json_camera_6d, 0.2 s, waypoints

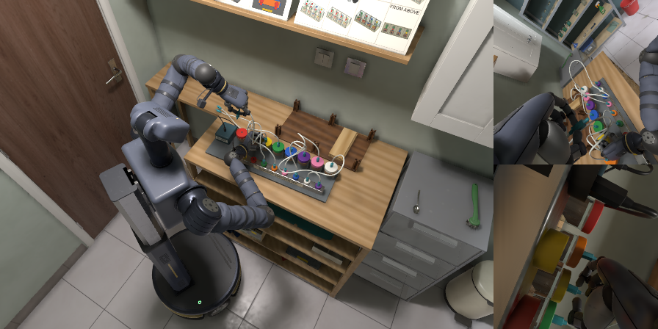R 94 -117 1595, 96 -6 29, -20 -85 48, 8, tips 14 32 104, 17 66 109, 7 45 63, -10 43 57, -22 42 52. L -28 -201 1276, 11 36 92, -94 -27 22, 2, tips 19 -34 107, 20 -57 107, 7 -45 63, -10 -44 56, -22 -42 51. Base. Camera 2204, -3 -58 -81
{"right": {"position": [0.094, -0.117, 1.595], "rotation": [-0.221, 0.520, 0.825, -0.196, -0.852, 0.485], "gripper": 0.008, "thumb": [0.014, 0.032, 0.104], "index": [0.017, 0.066, 0.109], "middle": [0.007, 0.045, 0.063], "ring": [-0.010, 0.043, 0.057], "little": [-0.022, 0.042, 0.052]}, "left": {"position": [-0.028, -0.201, 1.276], "rotation": [-0.326, 0.893, -0.311, -0.938, -0.265, 0.221], "gripper": 0.002, "thumb": [0.019, -0.034, 0.107], "index": [0.020, -0.057, 0.107], "middle": [0.007, -0.045, 0.063], "ring": [-0.010, -0.044, 0.056], "little": [-0.022, -0.042, 0.051]}, "base": [0.000, 0.000, 0.000]}

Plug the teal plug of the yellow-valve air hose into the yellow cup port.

{"right": {"position": [0.072, -0.102, 1.577], "rotation": [-0.211, 0.543, 0.812, -0.259, -0.833, 0.490], "gripper": 0.016, "thumb": [0.016, 0.026, 0.106], "index": [0.017, 0.070, 0.107], "middle": [0.007, 0.045, 0.070], "ring": [-0.010, 0.040, 0.061], "little": [-0.022, 0.040, 0.056]}, "left": {"position": [-0.029, -0.200, 1.275], "rotation": [-0.327, 0.893, -0.311, -0.938, -0.266, 0.222], "gripper": 0.000, "thumb": [0.021, -0.043, 0.103], "index": [0.020, -0.050, 0.103], "middle": [0.007, -0.045, 0.062], "ring": [-0.010, -0.043, 0.055], "little": [-0.021, -0.042, 0.051]}, "base": [0.000, 0.000, 0.000]}
